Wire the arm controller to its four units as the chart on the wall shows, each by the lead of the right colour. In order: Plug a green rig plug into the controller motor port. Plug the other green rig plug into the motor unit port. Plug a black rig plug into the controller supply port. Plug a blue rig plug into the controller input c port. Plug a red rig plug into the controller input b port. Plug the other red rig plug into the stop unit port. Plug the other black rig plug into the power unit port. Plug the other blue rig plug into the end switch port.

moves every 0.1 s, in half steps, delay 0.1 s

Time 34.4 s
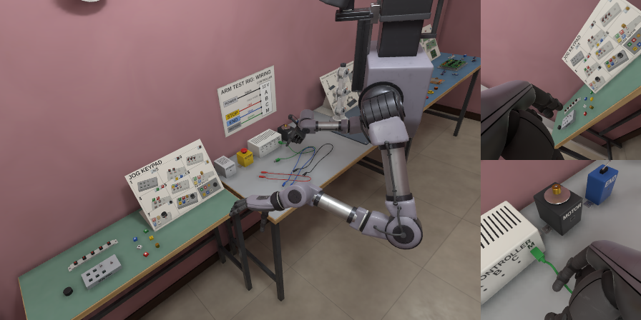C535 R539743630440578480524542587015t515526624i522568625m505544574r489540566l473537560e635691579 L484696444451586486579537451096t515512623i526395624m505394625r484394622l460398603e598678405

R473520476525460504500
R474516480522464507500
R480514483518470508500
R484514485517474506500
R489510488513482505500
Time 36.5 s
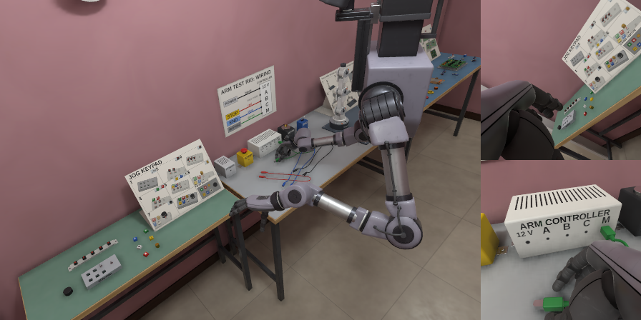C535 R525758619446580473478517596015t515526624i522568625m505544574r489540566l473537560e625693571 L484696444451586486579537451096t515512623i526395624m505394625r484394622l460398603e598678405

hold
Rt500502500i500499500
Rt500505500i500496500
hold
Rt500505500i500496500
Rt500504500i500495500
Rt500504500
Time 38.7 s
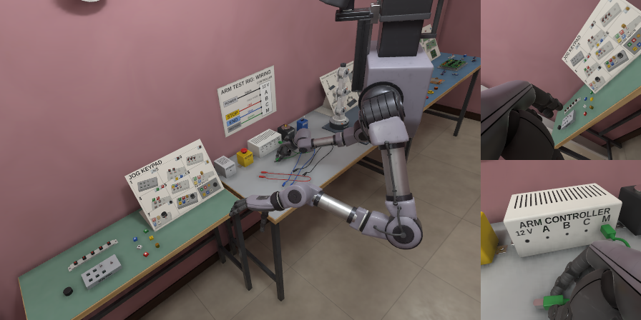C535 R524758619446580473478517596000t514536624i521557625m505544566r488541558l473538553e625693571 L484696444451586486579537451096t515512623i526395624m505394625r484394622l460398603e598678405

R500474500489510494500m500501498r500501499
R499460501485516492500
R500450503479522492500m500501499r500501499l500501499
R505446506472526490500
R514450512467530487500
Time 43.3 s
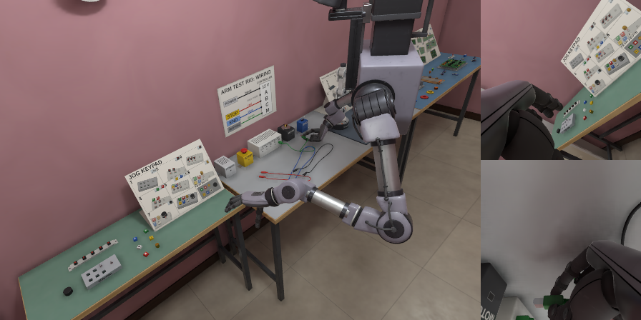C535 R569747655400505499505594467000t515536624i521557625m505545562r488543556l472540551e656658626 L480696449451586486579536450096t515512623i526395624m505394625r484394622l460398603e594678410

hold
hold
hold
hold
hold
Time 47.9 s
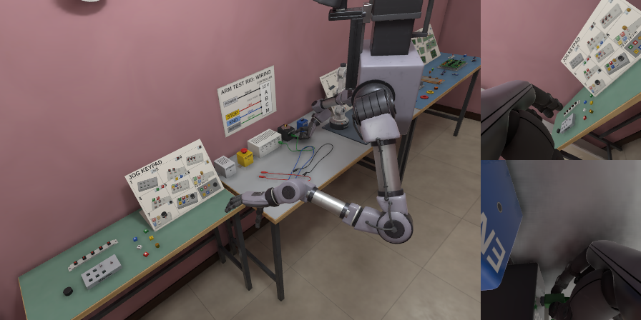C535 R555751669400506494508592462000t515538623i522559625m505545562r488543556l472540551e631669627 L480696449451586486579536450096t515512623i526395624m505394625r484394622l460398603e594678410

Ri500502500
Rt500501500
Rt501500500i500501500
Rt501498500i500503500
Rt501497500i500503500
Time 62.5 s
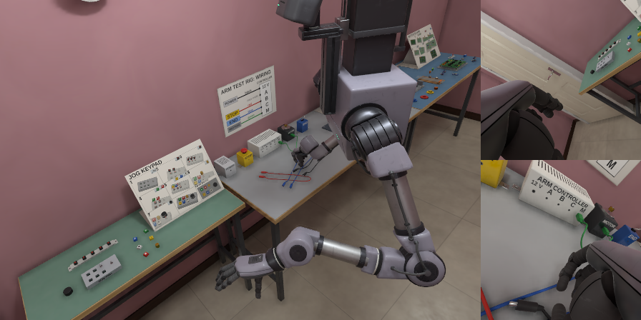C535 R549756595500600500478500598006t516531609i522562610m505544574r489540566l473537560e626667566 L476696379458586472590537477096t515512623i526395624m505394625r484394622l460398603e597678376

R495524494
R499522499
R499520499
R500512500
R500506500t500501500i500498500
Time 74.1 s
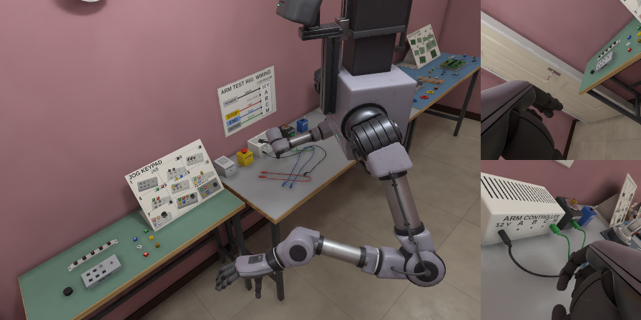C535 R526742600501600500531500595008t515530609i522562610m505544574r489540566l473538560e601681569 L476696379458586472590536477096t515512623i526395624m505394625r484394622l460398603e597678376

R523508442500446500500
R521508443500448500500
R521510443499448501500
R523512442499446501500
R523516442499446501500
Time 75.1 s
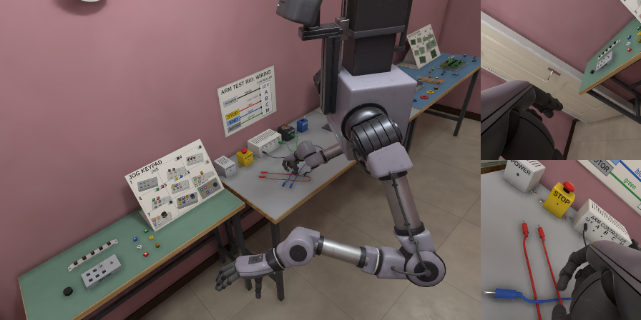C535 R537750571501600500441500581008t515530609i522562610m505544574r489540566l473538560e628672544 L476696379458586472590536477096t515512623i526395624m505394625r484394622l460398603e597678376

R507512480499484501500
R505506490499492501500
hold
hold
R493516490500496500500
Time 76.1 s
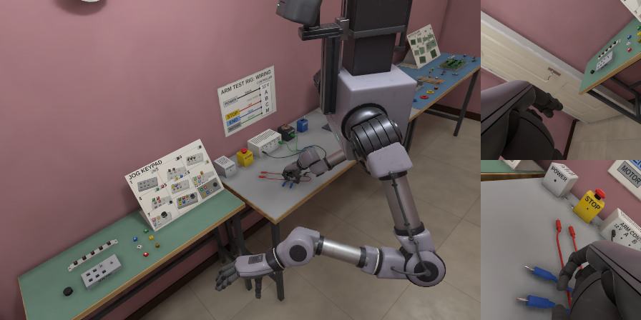C535 R536758564500600501430500571008t515530609i522562610m505544574r489540566l473538560e626675539 L476696379458586472590537477096t515512623i526395624m505394625r484394622l460398603e597678376

R500514500
R501506501t500501500i500498500
R501504501t500504500i499495500
hold
R500502500t500504500i499495500
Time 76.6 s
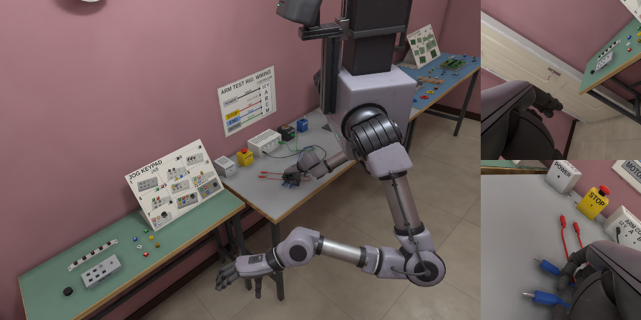C535 R536762564500600500430500571004t515532609i522560610m505544574r489540566l473538560e625675539 L476696379458586472590537477096t515512623i526395624m505394625r484394622l460398603e597678376

Rt500503500i499495500
Rt500503500i499495500
Rt500503500i499495500
Rt500504499i499494499
R500502500t501502498i500497498
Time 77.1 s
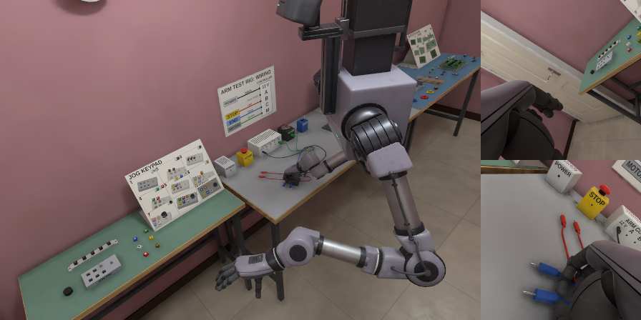C535 R536762564500600500430500571000t515536609i521553610m505544574r489540566l473538560e625676539 L476696379458586472590537477096t515512623i526395624m505394625r484394622l460398603e597678376

Rt501505497i500495496m500500497r500500497l500500497
Ri500495496
Ri500495497m500500497r500500497
Rt501508497i499493496m500500497r500500497l500500498
Rt502511495i499490494m500500497l500500498
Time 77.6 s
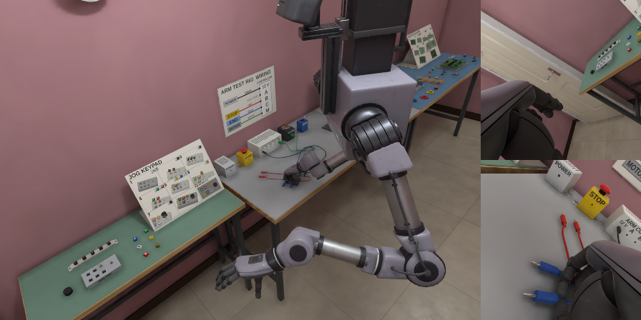C535 R536762564500600500430500571000t515536608i521552609m505544571r489540563l473538557e625676539 L476696379458586472590537477096t515512623i526395624m505394625r484394622l460398603e597678376

R500498500t502512495i499489494m500500497r500500497l500500498
R500492500m500500497r500501497l500500498
R494484500t502509496i499491495m500500497l500501498
R483472499500502500500t503508496i500493495m500500497r500501497l500501498
R462462500500508500500m500500497l500501498
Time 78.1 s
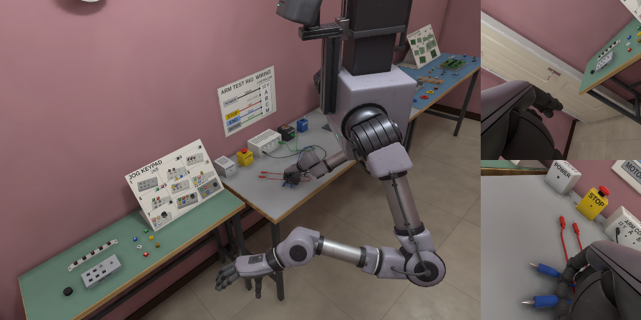C535 R536760564500600500430500571000t514538608i521551609m505544566r488541558l473538554e625676539 L476696379458586472590537477096t515512623i526395624m505394625r484394622l460398603e597678376

R435462503500518500500r500501498l500501498
R412468507500528500500t503509496i500492495m500501498
R399472511500532500500t503510495i499491494r500501499l500501499
R402476517499536499500t503511495i499490494
R410476525500540497500t503511494i499489493
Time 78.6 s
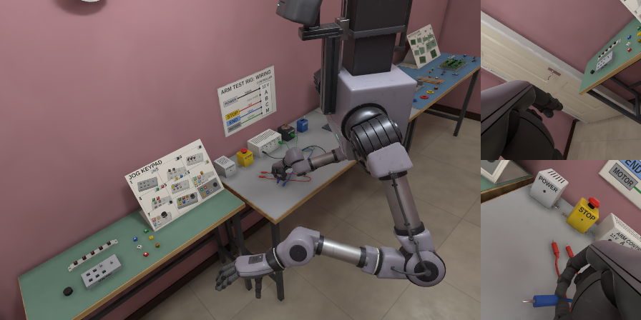C535 R515751566500600500447500585000t514538608i521551609m505545563r488543556l472540551e605687536 L476696379458586472590537477096t515512623i526395624m505394625r484394622l460398603e597678376

R436476545501544499500
R480482570501548499500
R517486593501552499500
R532488601501554499500
R538488601501554499500
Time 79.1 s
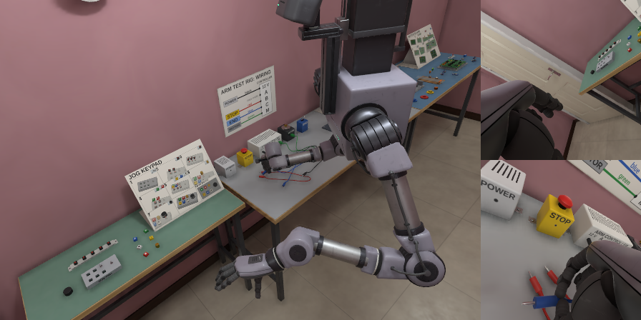C535 R506746580500600499483501599000t514538608i521551609m505545563r488543556l472540551e592691546 L476696379458586472590537477096t515512623i526395624m505394625r484394622l460398603e597678376

R544490598501554499500
R554494595501552499500
R562498592501552499500
R570500585501548499500
R573502577500546500500
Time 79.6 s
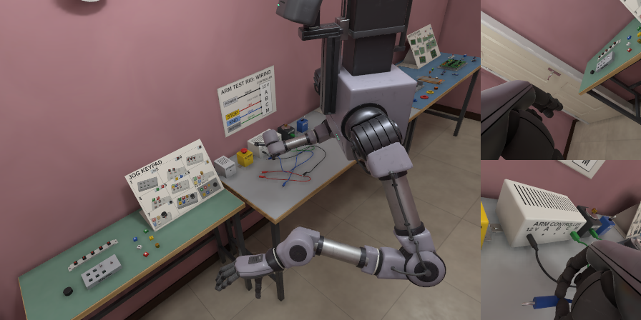C535 R521745608500600500537500593000t514538608i521551609m505545563r488543556l472540551e593679577 L476696379458586472590537477096t515512623i526395624m505394625r484394622l460398603e597678376

R574504576501546499500
R576506577504546499500
R566510567511540501500
R553516552520530498500
R538518536521520497500
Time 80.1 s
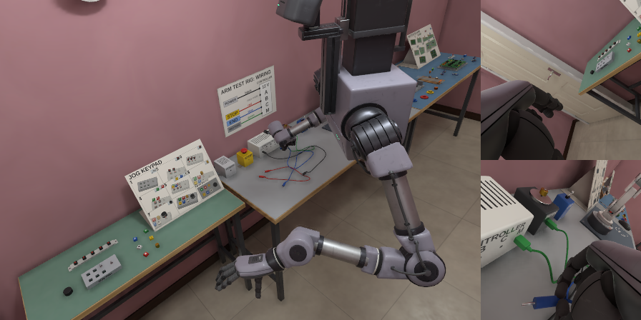C535 R538746627500600504568497573000t513538608i521551609m505545563r488543556l472540551e596667592 L476696379458586472590537477096t515512623i526395624m505394625r484394622l460398603e597678376

R524516524517514498500
R515510516513508499500
R507504507
hold
hold
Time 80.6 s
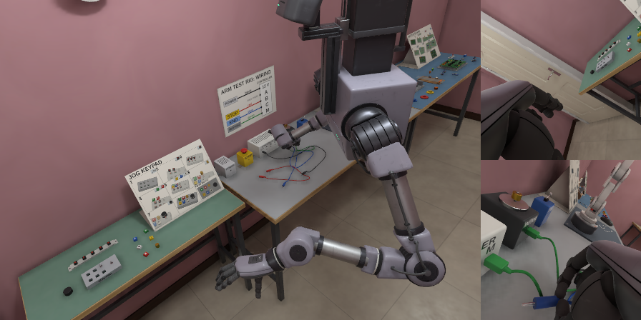C535 R545749633502598517576487564000t513538608i521551609m505545563r488543556l472540551e595670588 L476696379458586472590537477096t515512623i526395624m505394625r484394622l460398603e597678376

hold
R494502503500506500500
R488504505500514500500
R480506508501522501500
R476506509501530501500
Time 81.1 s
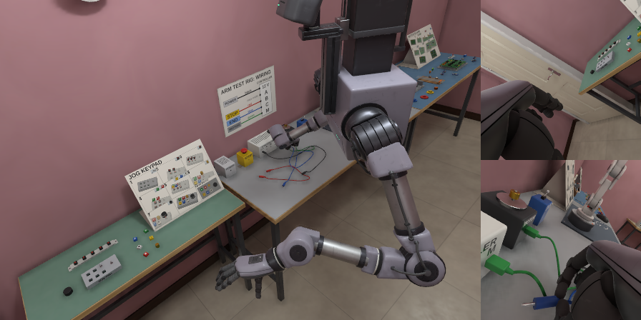C535 R543750634503598517580487558000t513538608i521551609m505545563r488543556l472540551e593671588 L476696379458586472590537477096t515512623i526395624m505394625r484394622l460398603e597678376

R473506511501538501500
R467508514501542501500t503510495i499491494
R467508514503540503500t503507497i500494496r500500501
R468506513503536503500t503504498i500496498m500500502r500499502l500499502
R477506510501530501500m500499504r500499504l500499503
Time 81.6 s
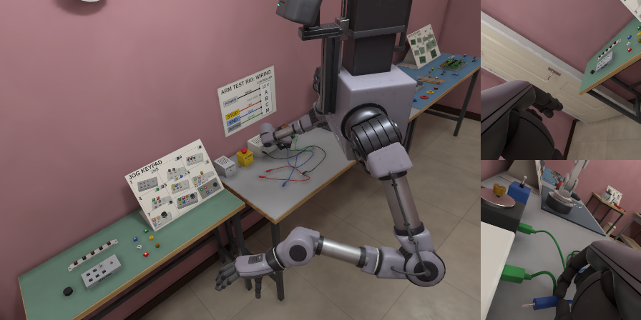C535 R535752637507598517597489524000t514538608i521551609m505545563r488542556l472540551e571677585 L476696379458586472590537477096t515512623i526395624m505394625r484394622l460398603e597678376

R480504508500524500500
R485502508500516500500t502505498
R487500509501510501500m500500502l500500501
R491500511r500499501
R490500512
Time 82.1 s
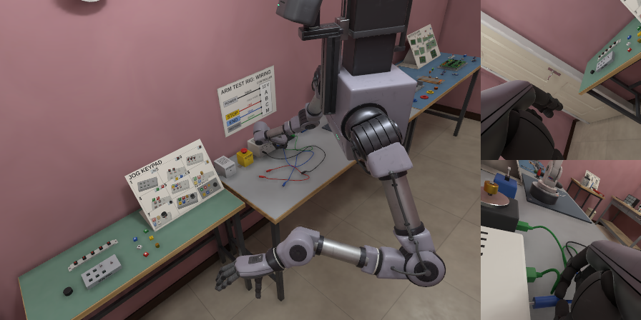C535 R531753640509598516599490510000t514537608i521552610m505544568r488542560l473539554e561677584 L476696379458586472590537477096t515512623i526395624m505394625r484394622l460398603e597678376

R491500511
R490500509
hold
R496498504
hold
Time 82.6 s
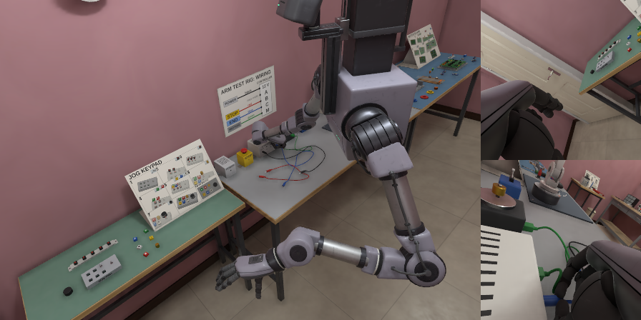C535 R529753641509598516599489510000t514537608i521552610m505544568r489541560l473539555e557676583 L476696379458586472590536477096t515512623i526395624m505394625r484394622l460398603e597678376

R498498504
Rm500500501r500500501l500499501
R493498507m500500502r500500502
R488498511l500499502
R485496511
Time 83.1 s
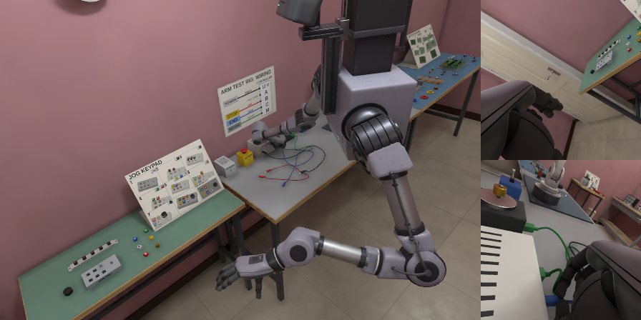C535 R529753642509598516599489510000t513538608i521552610m505544569r489541562l473538555e557676583 L476696379458586472590536477096t515512623i526395624m505394625r484394622l460398603e597678376

R485494513
R487494512
R485494513t503505498i499493496
R484492515
R484492515t504506497i499491495
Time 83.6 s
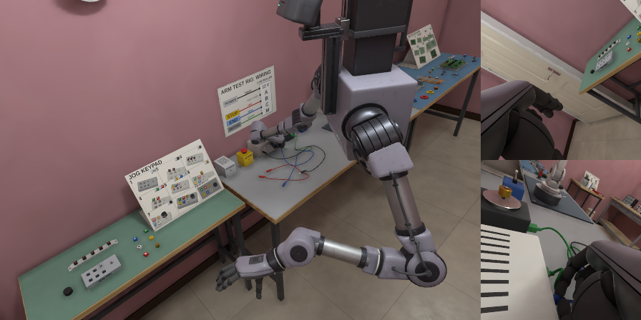C535 R527753643510598516599489510000t512539608i521553611m505544570r489541562l473538557e552676583 L476696378458586472590536477096t515512623i526395624m505394625r484394622l460398603e597678376

R482492516
R482492516t504507496i499489493m500500499r500500499l500500499
R482492516
Rt505508496i499488493
hold
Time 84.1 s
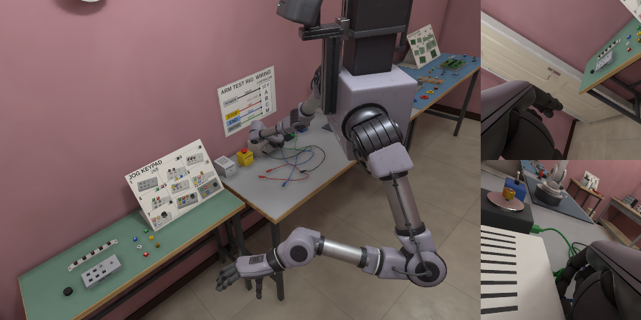C535 R527753644510598516599489509000t512540608i521554611m505544569r489541561l473538556e550675582 L476696378458586472590536477096t515512623i526395624m505394625r484394622l460398603e597678376

Rt505509495i499486492m500500499l500501499
Rt505510494i499485491r500500499
R488494511
R494498505500500500500t505511494i499484490m500500499
R501500499t505511493
R500500497t505507495i499490492m500500501r500500501l500500501
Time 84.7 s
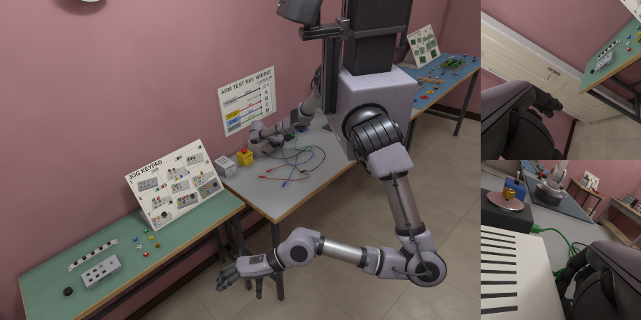C535 R527753644510598516599489509000t512540608i521553611m505544568r489541561l473539555e551675582 L476696379458586472590536477096t515512623i526395624m505394625r484394622l460398603e597678376

Rt504499499i500500497m500500504r500500504l500499503
Rt503494501i501507499m500500506r500499505l500499504
R497500500t503493501i501508500m500500505l500499504
Rt503492501i501508500r500500502
Rt501495500r500500501l500500501
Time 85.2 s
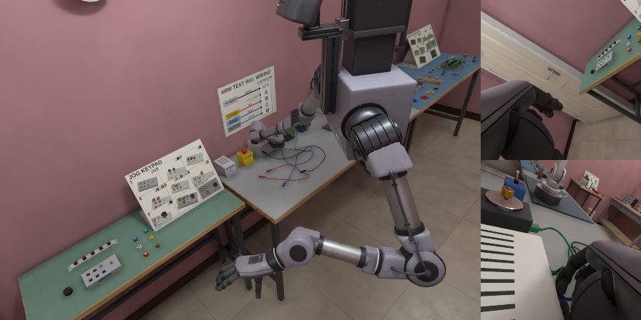C535 R527753643509598516599489509000t515535608i522558609m505544573r489540565l473538559e551675582 L476696379458586472590537477096t515512623i526395624m505394625r484394622l460398603e597678376

Ri500504500
R500496500
R502478496
R505462490499498499500
R512462486497488497500t500501500i500500501
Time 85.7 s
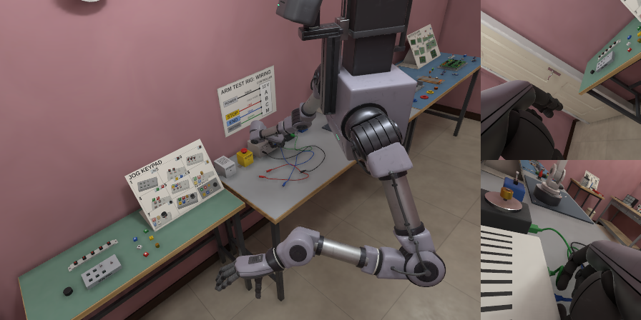C535 R527750642509598516599489510008t516531608i522563609m505544574r489540566l473538560e557675585 L476696379458586472590537477096t515512623i526395624m505394625r484394622l460398603e597678376

R519470483497476497500t499500500i500499500
R528478477494464497500
R534482478492456494500t500499500
R536486478493452493500
R535486476493452493500i500501500
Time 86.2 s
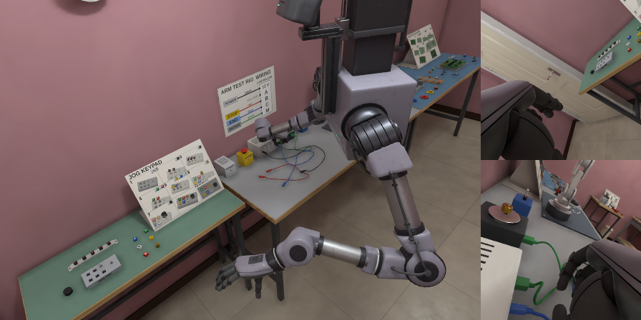C535 R533743637509599515591486539008t515531608i522563609m505544574r489540566l473538560e579672590 L476696379458586472590537477096t515512623i526395624m505394625r484394622l460398603e597678376

R532488479495458494500t500499500
R525488483497466494500
R517492489499476496500
R512494492497482497500
R507498496499490499500
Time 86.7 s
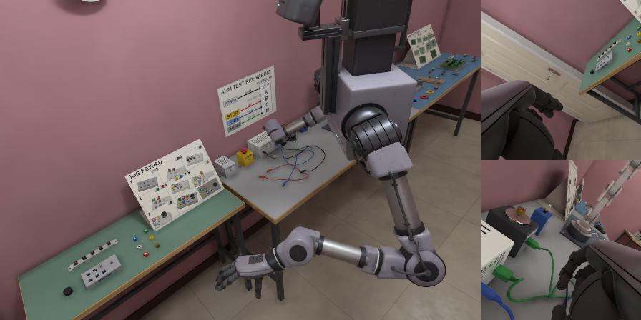C535 R540740633509598515573483566009t515530608i522564609m505544574r489540566l473538560e592667592 L476696379458586472590537477096t515512623i526395624m505394625r484394622l460398603e597678376

hold
hold
hold
R492502491499494501500t500501500i500499500
R485504481499486501500
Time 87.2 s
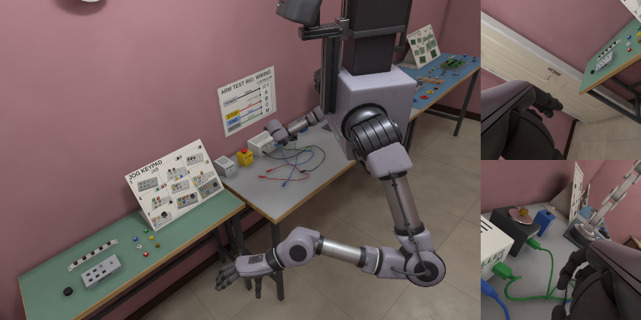C535 R541740632509598515571483568009t515530608i522564609m505544574r489540566l473538560e593667592 L476696379458586472590537477096t515512623i526395624m505394625r484394622l460398603e597678376

R477508469496476501500
R472510460494470503500
R465510453493464504500
R459512446491458502500
R455516438491452502500
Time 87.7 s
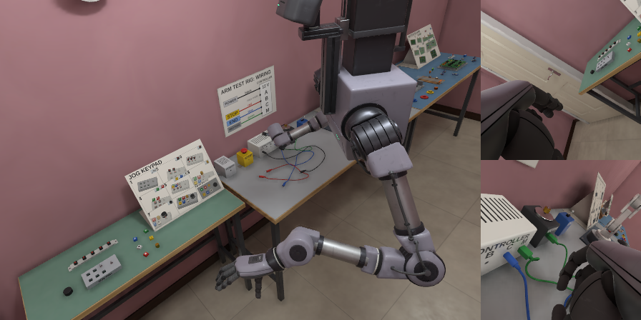C535 R533742622504599511550488586008t516530608i522563609m505544574r489540566l473538560e597674583 L476696379458586472590536477096t515512623i526395624m505394625r484394622l460398603e597678376

R452518435490452504500
R453522437489452502500
R454524444490456501500
R461526451493462501500
R469526460494470500500
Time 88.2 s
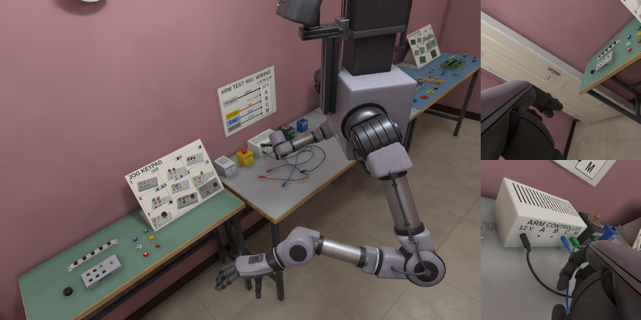C535 R521748605500600503510497599008t516530608i522563609m505544574r489540566l473538560e598682569 L476696379458586472590537477096t515512623i526395624m505394625r484394622l460398603e597678376

R479522471494478500500
R485514481496486501500
R493506490499492501500
hold
hold
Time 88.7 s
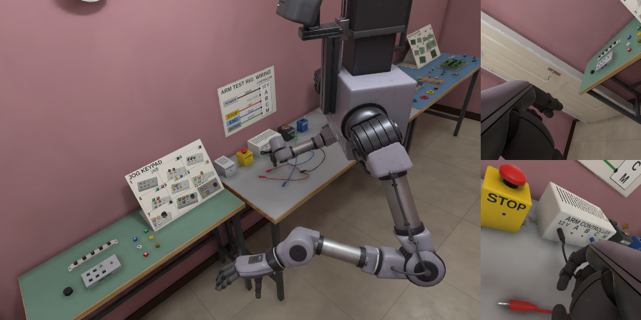C535 R516752600500600500495500600008t516530608i522563609m505544574r489540566l473538560e597684565 L476696379458586472590537477096t515512623i526395624m505394625r484394622l460398603e597678376

hold
R490518498
R480532493
R480534493500498500500
R489528497
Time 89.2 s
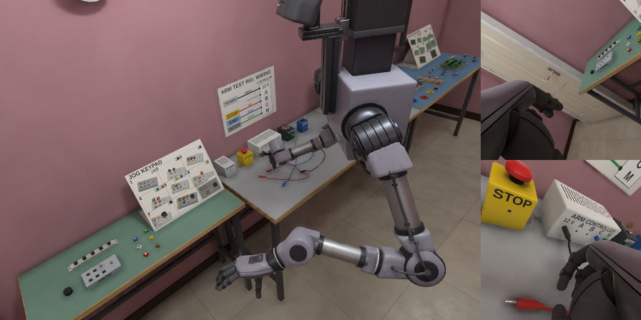C535 R514755599500600500495500600008t516530608i522563609m505544574r489540566l473538560e595686562 L476696379458586472590536477096t515512623i526395624m505394625r484394622l460398603e597678376

R497526500
R499522499
R500514500
R500506500
hold
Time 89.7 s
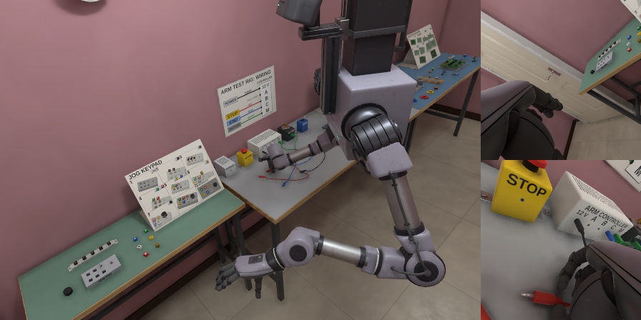C535 R513762598500600500494500600008t516530608i522563609m505544574r489540566l473538560e591688559 L476696379458586472590537477096t515512623i526395624m505394625r484394622l460398603e597678376

hold
Rt500501500i500499500
R501502501t500504500i500495500
hold
Rt500504500i500495500
Rt500503500i500495500
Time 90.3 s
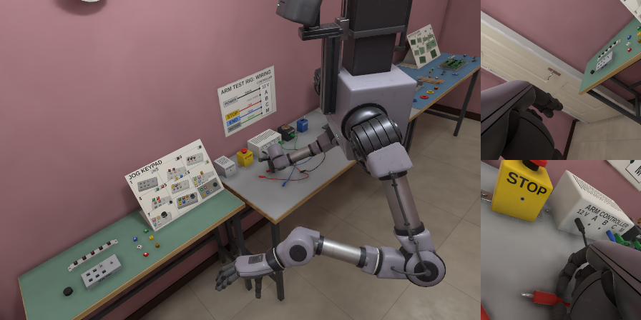C535 R513762598500600500494500600002t516534609i522558609m505544574r489540566l473538560e591688559 L476696379458586472590537477096t515512623i526395624m505394625r484394622l460398603e597678376

Rt500503500i500495500
Rt500503500i500495500
Rt500504500i500495500
Rt500501499i500498499
Rt501505497i500495497m500500497r500500498l500500498
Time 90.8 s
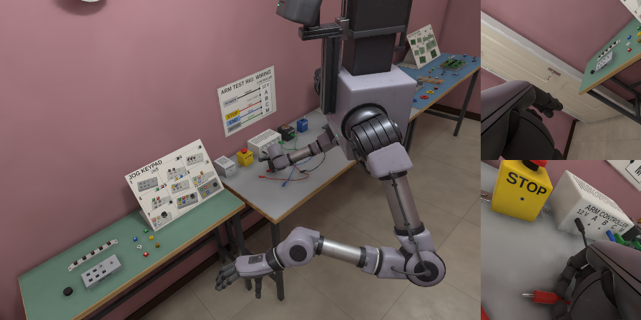C535 R513762599500600500494500600000t515536609i521553610m505544574r489540566l473538560e591688559 L476696379458586472590537477096t515512623i526395624m505394625r484394622l460398603e597678376

Rt501506497i500495497r500500497
Rm500500497l500500497
R500502500t501505498m500500497r500500497
Rm500500497r500500497l500500498
Rm500500497l500500498
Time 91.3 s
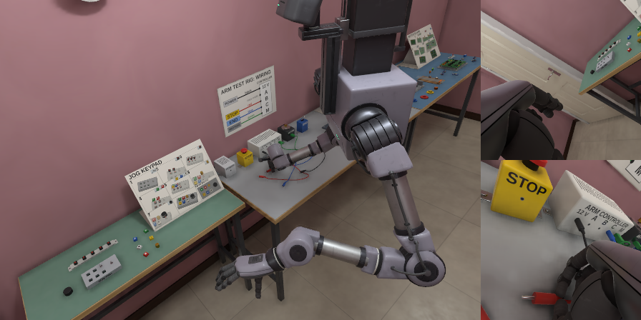C535 R513762599500600500494500600000t515537608i521553610m505544570r489540562l473538557e591688559 L476696379458586472590537477096t515512623i526395624m505394625r484394622l460398603e597678376

Rt501504498m500500497r500500497l500500498
Rt501503499i500497499r500501498l500501498
Rt501504498i500496498
Rt501505498i500495497m500500499r500502499l500501499
R499500501i500494497m500501498r500501499l500501498
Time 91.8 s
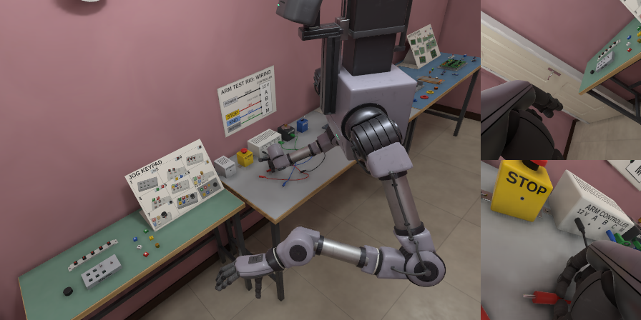C535 R513762599500600500494500600000t515537609i521553610m505544566r488541559l473539554e591688559 L476696379458586472590537477096t515512623i526395624m505394625r484394622l460398603e597678376

R499496501r500501498
R500488500m500501498r500501498l500501498
R501472499500506500500
R501454501501512501500
R505434506503520503500t501506497m500500499
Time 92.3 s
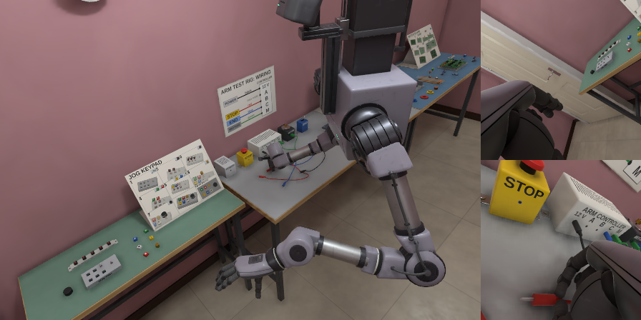C535 R513759599500600500496500600000t515537609i521552610m505545564r488543557l472540552e592687560 L476696379458586472590537477096t515512623i526395624m505394625r484394622l460398603e597678376

R513426515503530503500t501508497i499493496
R529450535504540502500t501509496i499492495
R548476556507548502500t502510495i499491494r500500499
R559492568508552503500t502511495i499490494
R564498574508554503500t502512494i499489493
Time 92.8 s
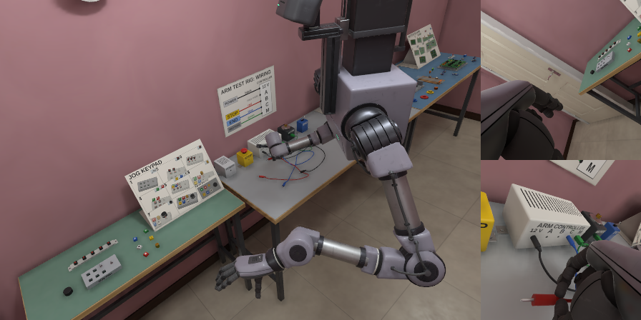C535 R521745608497600505531496595000t515538609i521552610m505545563r488543556l472540551e595681573 L476696379458586472590537477096t515512623i526395624m505394625r484394622l460398603e597678376

R560504569507552502500
R554508562508550500500
R543514547507544499500
R532516536504534499500
R524514527504524499500
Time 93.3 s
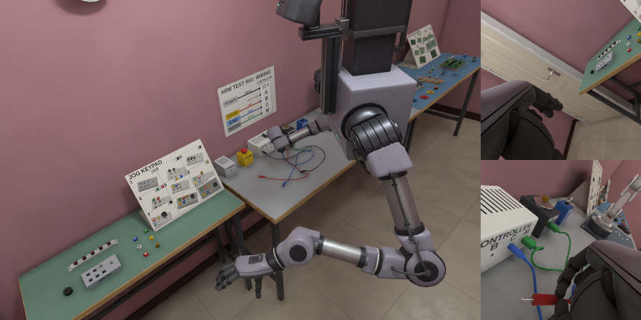C535 R534747623499599513567492574000t515538609i521552610m505545563r488543555l472540551e594675583 L476696379458586472590537477096t515512623i526395624m505394625r484394622l460398603e597678376

R517510519504518499500t502510495i499491494l500501499
R508506509t501506497i499494496m500500499
R500500503500502500500i499495497
hold
hold
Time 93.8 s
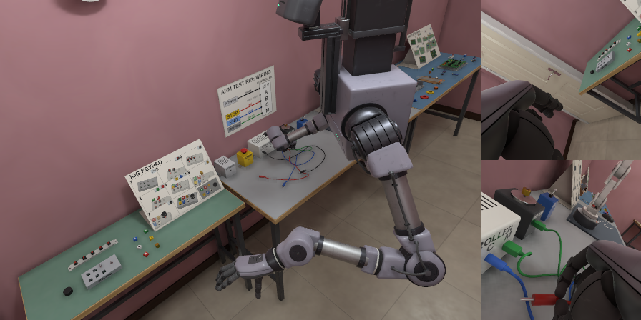C535 R538749628501599515576490564000t515538609i521552610m505545562r488543555l472541550e591674585 L476696379458586472590537477096t515512623i526395624m505394625r484394622l460398603e597678376

R494502503500508500500t501506497
R486506505500516500500
R474508510500526500500
R468508513500532500500
R465508513500538500500
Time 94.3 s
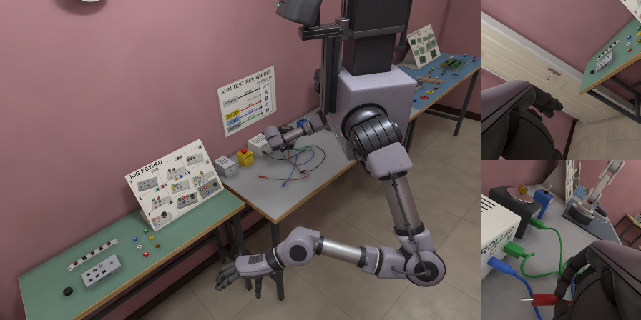C535 R535750629502599514583490555000t515538609i521552610m505545562r488543555l472541550e585676584 L476696379458586472590536477096t515512623i526395624m505394625r484394622l460398603e597678376

R464508514501542501500
R465508513501538501500i499494496m500500501
R471506513500530500500t502507497i500493496
R480506510500522500500t502508496i499492495
R484504509500514500500t502510495i499491494
